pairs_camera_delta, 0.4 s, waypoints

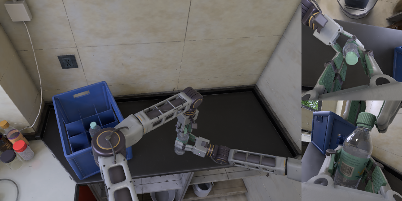R 159 206 1103, -92 -32 25, 40 -68 62, 55. L 169 144 1030, -1 67 74, -84 39 -36, 42. Camera 1088, 1 -67 -75

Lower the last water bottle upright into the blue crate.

R: position x=+0 y=+0 z=+1 rotation rx=-0.2 ry=+0.1 rz=+0.0 grip=-4 | L: position x=+0 y=+1 z=+0 rotation rx=+0.0 ry=+0.3 rz=+0.3 grip=-41
